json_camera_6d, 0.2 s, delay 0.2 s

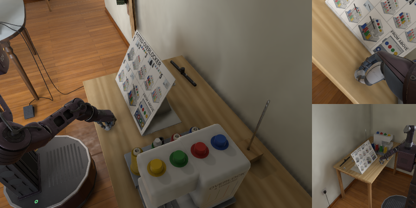R -214 93 963, 3 70 72, 85 -39 34, 14, tips 13 23 105, 20 49 105, 5 51 105, -8 33 55, -18 32 50. Base. Camera 769, -2 -70 -72
{"arm": {"position": [-0.214, 0.093, 0.963], "rotation": [-0.519, -0.604, 0.604, 0.854, -0.390, 0.344], "gripper": 0.014, "thumb": [0.013, 0.023, 0.105], "index": [0.020, 0.049, 0.105], "middle": [0.005, 0.051, 0.105], "ring": [-0.008, 0.033, 0.055], "little": [-0.018, 0.032, 0.050]}, "base": [0.000, 0.000, 0.000]}

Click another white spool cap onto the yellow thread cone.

{"arm": {"position": [-0.200, 0.082, 0.922], "rotation": [-0.534, -0.598, 0.598, 0.845, -0.400, 0.354], "gripper": 0.000, "thumb": [0.014, 0.032, 0.103], "index": [0.019, 0.047, 0.104], "middle": [0.005, 0.047, 0.103], "ring": [-0.008, 0.033, 0.052], "little": [-0.017, 0.032, 0.048]}, "base": [0.000, 0.000, 0.000]}
